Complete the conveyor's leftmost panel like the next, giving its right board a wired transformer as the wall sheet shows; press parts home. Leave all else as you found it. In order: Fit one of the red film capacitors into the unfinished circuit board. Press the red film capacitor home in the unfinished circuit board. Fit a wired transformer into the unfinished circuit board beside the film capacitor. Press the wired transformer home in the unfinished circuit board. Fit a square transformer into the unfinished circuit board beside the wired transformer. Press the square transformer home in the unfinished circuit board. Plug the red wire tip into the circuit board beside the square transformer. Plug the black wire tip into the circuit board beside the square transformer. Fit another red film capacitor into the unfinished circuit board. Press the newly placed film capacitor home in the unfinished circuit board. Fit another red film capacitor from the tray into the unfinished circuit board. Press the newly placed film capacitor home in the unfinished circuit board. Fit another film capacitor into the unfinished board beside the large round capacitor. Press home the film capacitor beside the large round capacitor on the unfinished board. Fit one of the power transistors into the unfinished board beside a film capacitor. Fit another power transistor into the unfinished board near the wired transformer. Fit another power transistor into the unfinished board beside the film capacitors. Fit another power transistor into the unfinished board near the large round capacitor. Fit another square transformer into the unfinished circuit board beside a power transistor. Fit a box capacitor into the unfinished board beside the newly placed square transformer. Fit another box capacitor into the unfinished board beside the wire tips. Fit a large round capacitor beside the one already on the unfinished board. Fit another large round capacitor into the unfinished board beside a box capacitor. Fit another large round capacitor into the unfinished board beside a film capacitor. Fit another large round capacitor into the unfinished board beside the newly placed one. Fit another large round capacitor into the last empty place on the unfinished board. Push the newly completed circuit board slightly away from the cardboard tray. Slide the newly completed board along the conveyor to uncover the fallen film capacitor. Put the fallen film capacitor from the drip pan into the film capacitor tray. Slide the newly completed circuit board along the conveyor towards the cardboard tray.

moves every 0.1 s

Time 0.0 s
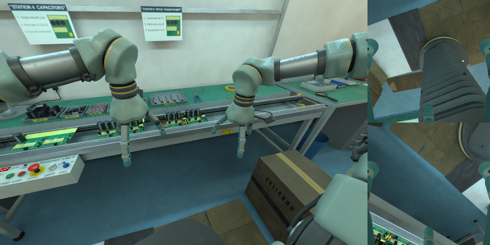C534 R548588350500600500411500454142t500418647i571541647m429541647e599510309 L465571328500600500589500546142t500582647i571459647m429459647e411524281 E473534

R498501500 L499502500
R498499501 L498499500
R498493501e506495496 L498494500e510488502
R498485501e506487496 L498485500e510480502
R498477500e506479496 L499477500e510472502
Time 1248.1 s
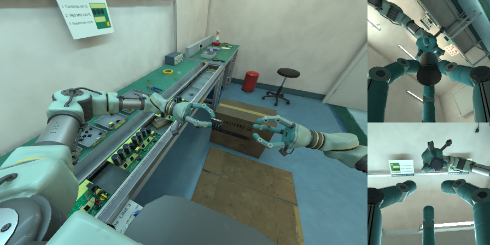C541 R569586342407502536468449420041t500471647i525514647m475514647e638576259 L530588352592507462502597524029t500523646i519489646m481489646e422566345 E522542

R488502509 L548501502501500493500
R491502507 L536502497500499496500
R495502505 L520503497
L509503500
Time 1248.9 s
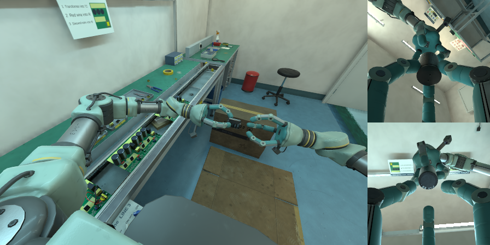C541 R565586343407501536468450420041t500471647i525514647m475514647e636577261 L544587351593501463508597525029t500523646i519489646m481489646e433571348 E522542

L501502503 B499498511
B498495523
B497492535
B497490547
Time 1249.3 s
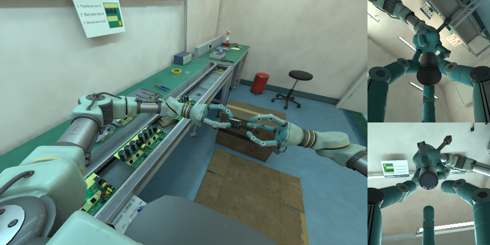C541 R565586343407501536468450420041t500471647i525514647m475514647e637577259 L544587351593501463509597525029t500523646i519489646m481489646e435571349 E522542

Li481511490m519513489 B496488556
B496486565
L501503504 B495484571
B495483577
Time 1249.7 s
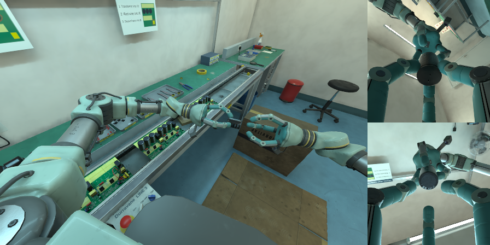C541 R565586343407501536468449420041t500471647i525514647m475514647e637577257 L544587350593501463509597524029t500523646i519489646m480489646e436571350 E522542

B495483579
B496483580
B496483579
L507494486 B496483576
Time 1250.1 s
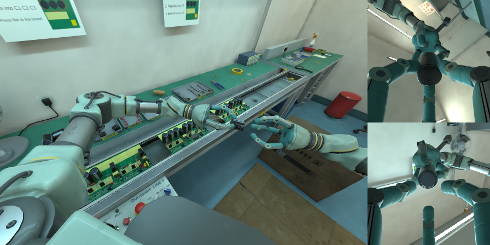C543 R568586335407502536468449420041t500471647i525514647m475514647e643575242 L547587343593501463509597524029t500523646i519489646m480489646e439568339 E522542

R507497486 B495484571
L505497490 B494486564
B495488556
L500504506 B497490546
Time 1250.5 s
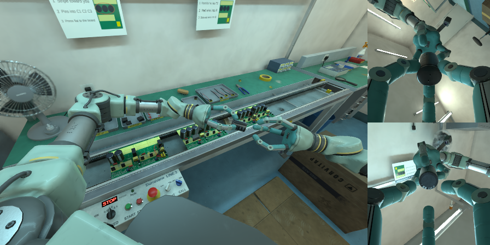C541 R568584336407501536468450419041t500471647i525514647m475514647e642575248 L547585344593502462508596526029t500523646i519489646m480489646e436568344 E522542

B498493534
B499496522
B500499510
B500500507
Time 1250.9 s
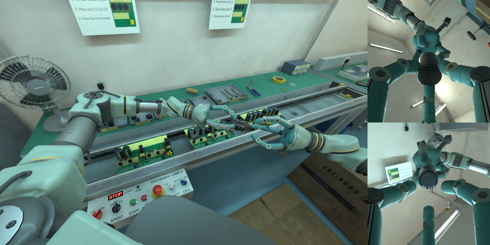C542 R567585336407502536468449420041t500471647i525514647m475514647e642575248 L547587344593501463509597524029t500523646i519489646m480489646e435568340 E522542

B500500513
B501499526
B502499537
B502499547
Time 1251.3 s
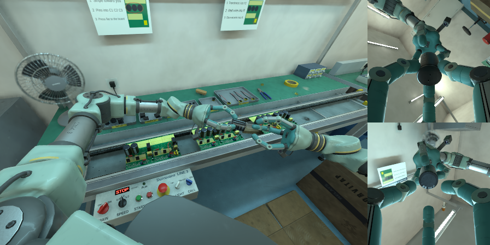C542 R568585336407501536468450420041t500471647i525514647m475514647e642575247 L547586344593502462508596525029t500523646i519489646m480489646e436568342 E522542

B503499556
B503499565
B504499571
B504499576
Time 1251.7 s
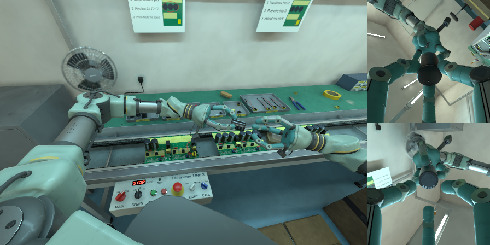C542 R568585335407502536468449420041t500471647i525514647m475514647e644575241 L548587342593501463509597524029t500523646i519489646m480489646e440568338 E522542

B505498582
B505498583
B504499581
B502499579
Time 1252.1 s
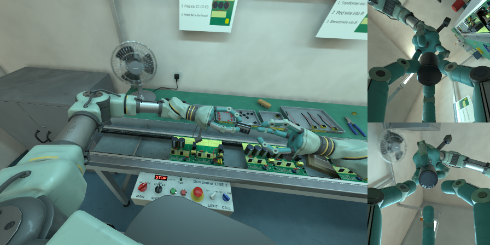C543 R571585330407501536468450420041t500471647i525514647m475514647e647575233 L550586337593502462508597525029t500523646i519489646m480489646e441567336 E522542

B502499576
B503500571
B504501565
B503500557
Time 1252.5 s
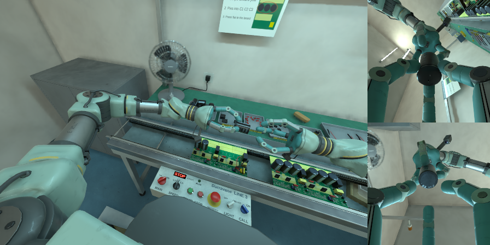C543 R571585330407502536468449420041t500471647i525514647m475514647e647575234 L550587338593501462509597524029t500523646i519489646m480489646e441567335 E522542

B502499548
B502499538
B501500527
B501500516
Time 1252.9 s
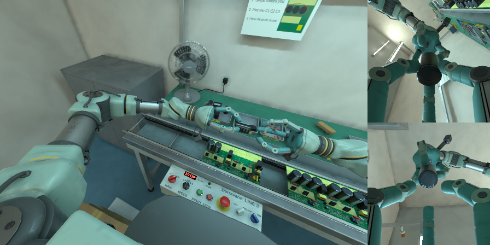C543 R571585330407501536468450420041t500471647i525514647m475514647e647575237 L550586338593501462509597525029t500523646i519489646m480489646e439567335 E522542

hold
hold
L503501498
Lt500484493i482512490m519511489
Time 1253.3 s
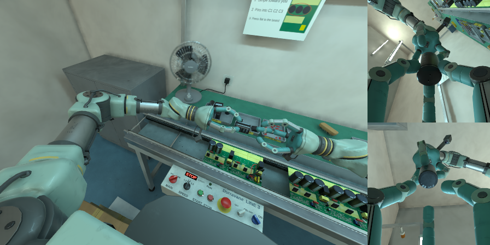C543 R571585330407501536468449420041t500471647i525514647m475514647e647575237 L550586338593501462509597524029t500523646i519489646m480489646e438567334 E522542

hold
hold
hold
hold
hold
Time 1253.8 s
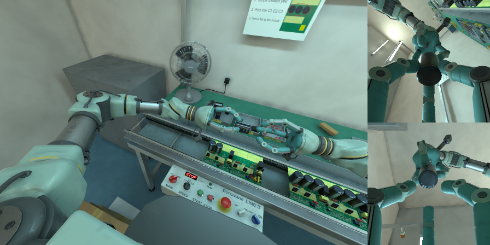C543 R571585330407501536468449420041t500471647i525514647m475514647e647575237 L550586338593501462509597524029t500523646i519489646m481489646e438567334 E522542

R499501499490500504500 L501499497
R496502500479500509500
R494503502471500512500
R494504503469500512500
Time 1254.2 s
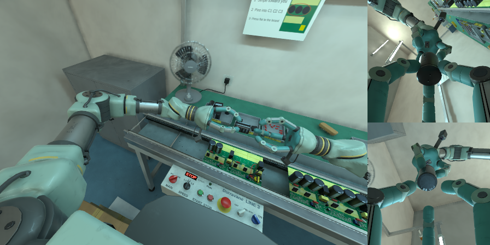C543 R569585331407501536475427436041t500471647i525514647m475514647e647574238 L550586338593501462509597525029t500523646i519489646m481489646e438567334 E522542

R495504503469500512500
R495504503470500512500
R493505503470500512500
R492504504472500511500
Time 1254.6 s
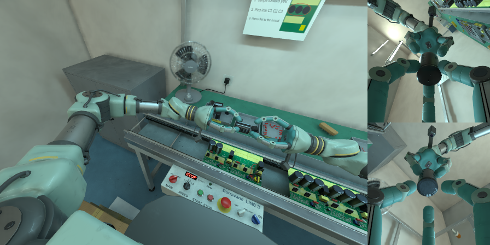C543 R566586332407501536488406469041t500471647i525514647m475514647e646571241 L550586338593501462509597524029t500523646i519489646m481489646e438567334 E522542

R490503504481500507500
R489502504491500504500
R490502504
R492502503t500504500i496498500m504498500
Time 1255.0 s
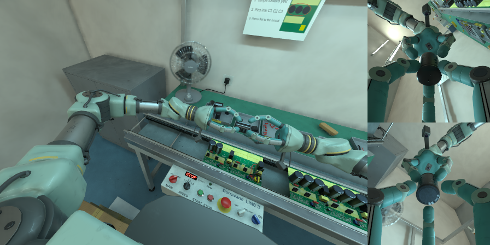C543 R562586334407500536493402482041t500471647i525514647m475514647e645571244 L550586338593501462509597524029t500523646i519489646m481489646e438567334 E522542

R496501502t500505500m505497500 Lm518512490
Rt500505500i496498500
Rt500501500i496498500m505497500
Ri496498500m505497500
Rt500501500i499500500m501499500
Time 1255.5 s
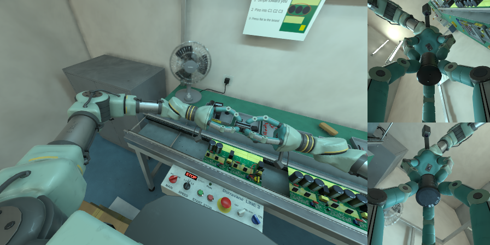C543 R561586334407500536492402481032t500474647i521512647m480511648e645571245 L550586338593501462509597524029t500523646i519489646m481489646e438567334 E522542

Rt500510496i490494495m510494495
Rt500519492i481489489m520489488
Rt500524488i474485483m527485482 L502501498
Rt500523489i475485484m525485483
Ri475485485m525485484
Rt500522490
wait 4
R501502499
hold
hold
Lt500492497i490506496m509507496
Lt500499500i499500500m501500500
Lt500502500i501499500m499499500
Lt500503500i502499500m498499500
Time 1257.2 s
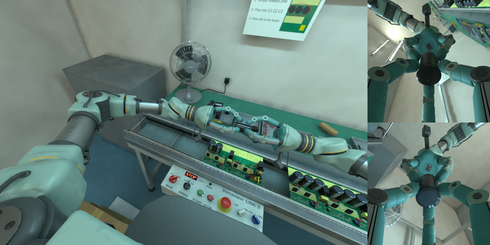C543 R561586334407500536492402481028t500477646i519511646m482511646e645571245 L550586338593501462509597524033t500525646i521488647m479488647e438567334 E522542

Lt500503499i502499499m497499499
Lt500502500
Li502500500
R502502500 Li501500500
Ri476484485m524484485 L500501499
L497501500i501499500
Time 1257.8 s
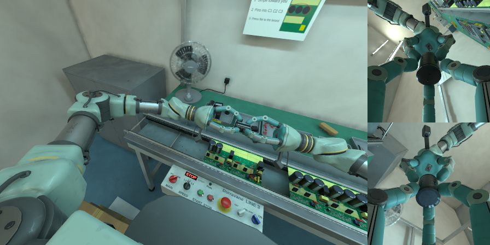C543 R561586334407500536492402481028t500477646i519511646m482511646e645571245 L550586338593501462509597524037t500527646i523487646m477487646e438567334 E522542

L493501502t500506500i505496500m495497500
L489500503
L486500504
L484500505
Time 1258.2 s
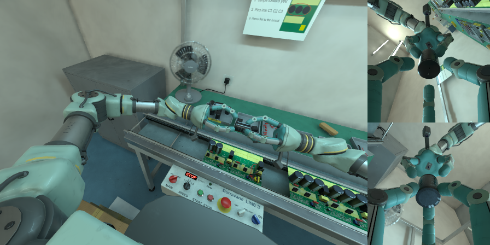C543 R561587334407500536492402481028t500477646i519511646m482510646e645571245 L546586339593501463509597524047t500532646i527484646m473485646e435566333 E522542

L485500505
L488500504
L494500501
hold
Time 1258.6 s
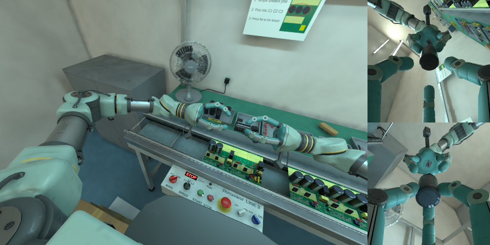C543 R561587334407500536492402481028t500477646i519511646m482510646e645571245 L540586341593501462509597524049t500533646i528484646m472484646e431566332 E522542

hold
L502501498
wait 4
L502500497
L502500495
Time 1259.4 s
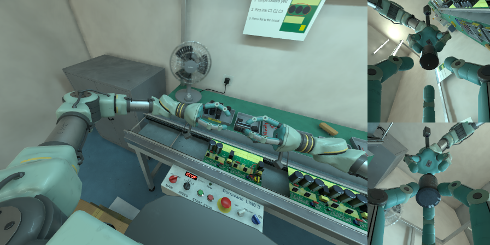C543 R561587334407500536492402481028t500477646i519511646m482510646e645571245 L540586341593501462509597524049t500533646i528484646m472484646e431566332 E522542

hold
hold
hold
R501505502507499489500 L500506500501500503500t500499500i499501500
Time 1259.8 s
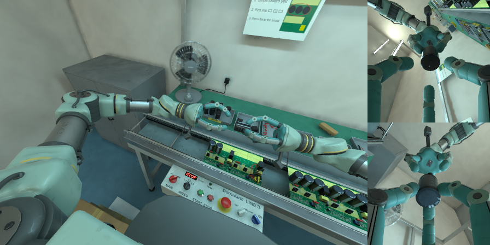C543 R561587334407501536492402481028t500477646i519511646m482510646e645571245 L540586341593501463509597524049t500533646i528484646m472484646e431566332 E522542

R500509505513498479500t500531482i467478474m533478473 L497511503501501506500t500496500i496502500m503502500
R500511508517497472500t500535478i463476468m537476467 L495515505501501508500
R499512508517495471500i462476467m538476466 L495516506501501508500t500496500i496502500
R500512509517494470500 L495516505501501508500t500496500i497502500m503501500
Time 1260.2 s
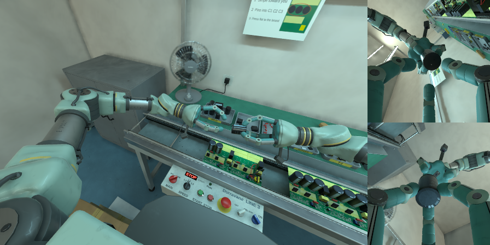C543 R560591337410525534461417460027t500477646i519511645m482510646e644563248 L538592343592510462500597526041t500529646i524486646m474486646e431563332 E522542

R500511508517492470500t500535478e478455540 L496516505501501508500m503501500
R500511508516490471500e474452541 L495516505501501509500t500492497i490506496m511506496
R500511508515488471500e470452542 L496516505501501509500t500499500i499501500m501501500
R500513509514487472500 L497517505502501509500t500492498i490506496m509505497
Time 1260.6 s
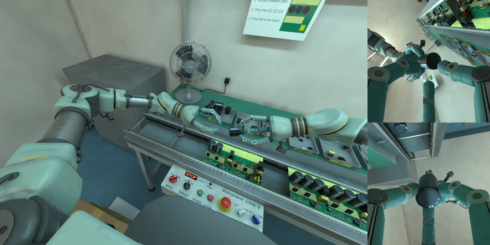C543 R560596340420551531442446439027t500477646i519511645m482510646e641549254 L535598346590520461490596527029t500523645i519489645m480489645e432561332 E522542

R499511509513485472500 L498517504502501509500t500503502i504498502m497498502
R499511508512483472500 L500517502502501508500m497498502
R499511508511482472500 L502518501501501507500
R499511508510481473500 L505519500501501506500
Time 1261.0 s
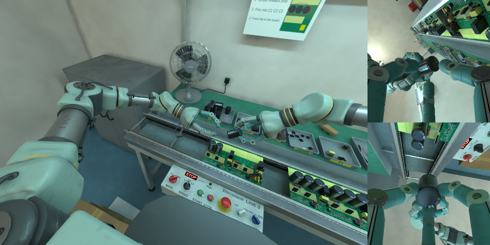C543 R559600343436572525444478420027t500477646i519511645m482510646e633538262 L535604347587529460481594528034t500525647i521488646m478487646e434559333 E522542

R499511508509480474500 L506518499501501506500
R499512508507479475500 L507518499501501506500
R499512508506478475500 L507518498501501506500
R498512508504476475500i463475468 L507518499501500506500
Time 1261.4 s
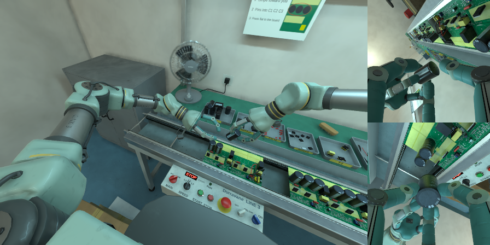C543 R559605346456588518465501406027t500477646i519511645m482510646e622529271 L537611348584536459475592529035t500526647i522487646m477487647e439560334 E522542

R498512508503475476500 L507518498501500506500
R498512508501475477500 L507519499501500506500
R499512507500475477500 L507519499501501506500
R499512507498474477500e428505539 L508518498501501506500
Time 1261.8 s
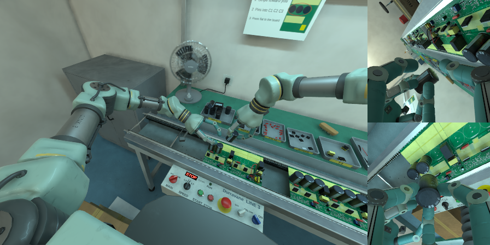C543 R558609349477597509495508400027t500477646i519511645m482510646e607525280 L538617348581541459469590530035t500526647i522487646m477487647e443560336 E522542

R499514506497475479500e432515537 L507518498501501506500
R500525504496480484500e441527534 L507518498501500506500
R501535502497486489500e449532529 L507518499501500505500
R502535500498493494500e457532524 L507515499501500505500
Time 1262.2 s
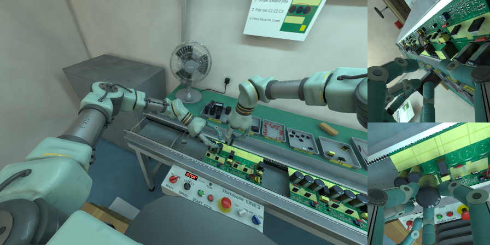C543 R558619351498600501524502403027t500477646i519511645m482510646e596530288 L541625349578548459463587531035t500526647i522487646m477487647e449561336 E522542

R502527499 L505512498
R503515498
R503507497 L502502498500500501500
hold
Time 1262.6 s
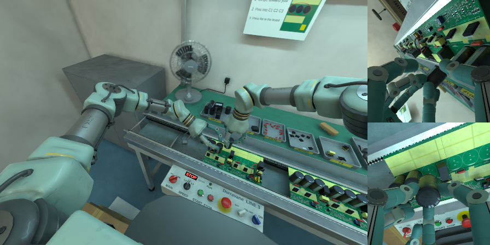C543 R558623352499600501525501403027t500477646i519511645m482510646e594535290 L541626349577550459461586531035t500526647i522487646m477487647e450562337 E522542

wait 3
L501500497
R502501497
R502500496m537476467
hold
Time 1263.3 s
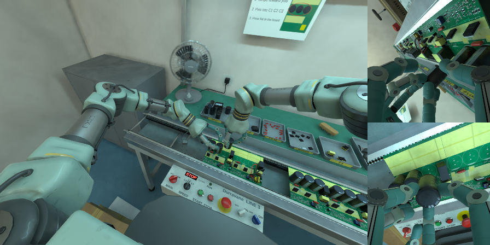C543 R558623351499600501525501403027t500477646i519511645m482510646e595535290 L541626348577550459461586531035t500526647i522487646m477487647e451562337 E522542

hold
hold
R503505498499497498500
R504509498499495497500
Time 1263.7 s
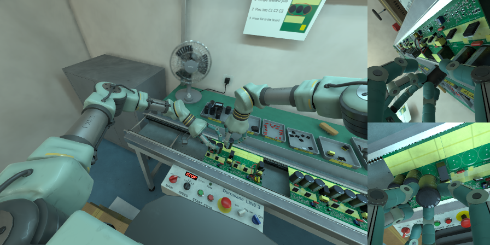C543 R558624351500600500527500404027t500477646i519511645m482510646e594535290 L541626349577550459461586531035t500526647i522487646m477487647e451562337 E522542

R503514497499495498500e468522516
R503517498e471525515
R503519497
R503519497
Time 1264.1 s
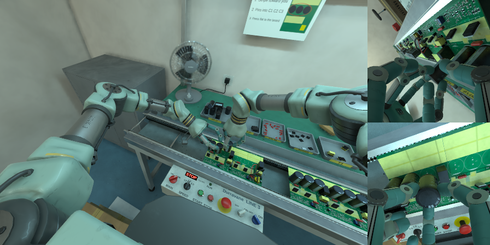C543 R558630351501600500530499405027t500477646i519511645m482510646e594540291 L541627349577550459461586531035t500526647i522487646m477487647e451562337 E522542

R502519497500500499500
R502518498
R502513497
hold
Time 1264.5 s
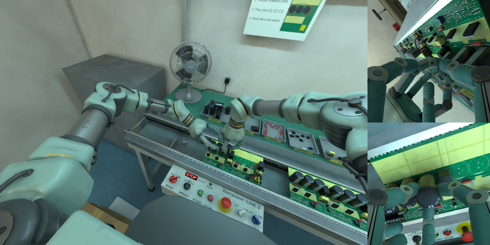C543 R558635351502600500530499405027t500477646i519511645m482510646e593545292 L541627348577550459461586531035t500526647i522487646m477487647e451562336 E522542

hold
hold
hold
R502505497501502500500
R501508497503503501500
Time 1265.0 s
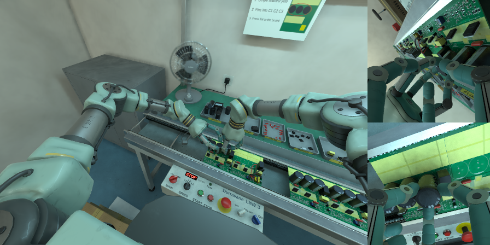C543 R558636351502600500530499404027t500477646i519511645m482510646e594545292 L541627349577550459461586531035t500526647i522487646m477487647e451562337 E522542

R501508496
R502505497
R502503497
R502503498
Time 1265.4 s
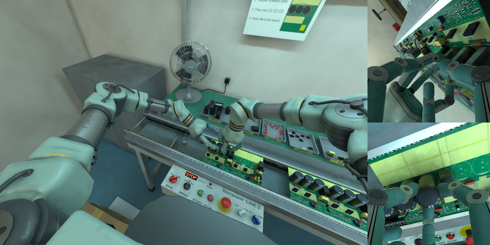C543 R558638351500600502528502404027t500477646i519511645m482510646e595546292 L541627349577550459461586531035t500526647i522487646m477487647e451562337 E522542

hold
R503502497i464474468m536476468
R503502497
hold
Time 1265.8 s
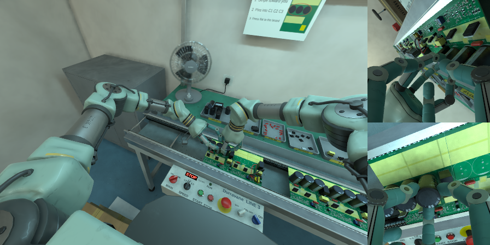C543 R558638351501600502528502404027t500477646i519510645m482510646e595546292 L541627349577550459461586531035t500526647i522487646m477487647e451562337 E522542

hold
R502502498
hold
R502502497
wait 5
R503503498
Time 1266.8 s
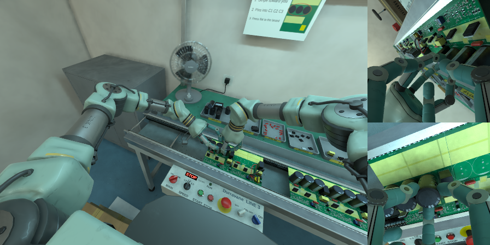C543 R558638351501600502528502404027t500477646i519510645m482510646e595546292 L541627349577550459461586531035t500526647i522487646m477487647e451562337 E522542

hold
hold
hold
R502501497500500499500
R502499497
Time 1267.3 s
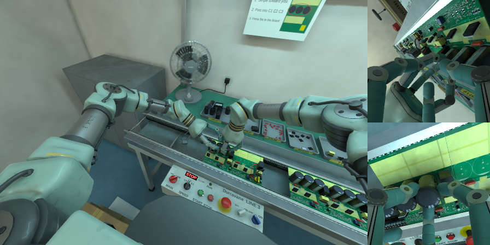C543 R558638351501600502528502404027t500477646i519510645m482510646e595546292 L541627349577550459461586531035t500526647i522487646m477487647e451562337 E522542

R502499497501500498500
hold
R503501497
R503502497500500500500
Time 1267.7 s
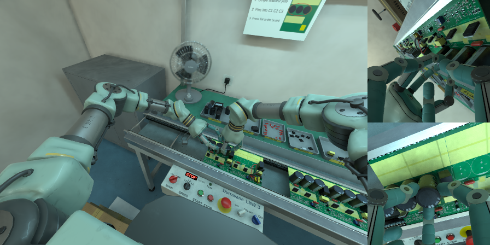C543 R558637351502600503528502404027t500477646i519510645m482510646e594545292 L541627348577550459461586531035t500526647i522487646m477487647e451562337 E522542

R503503497
hold
R502502498
hold
Rt500535477i464475468m535475469
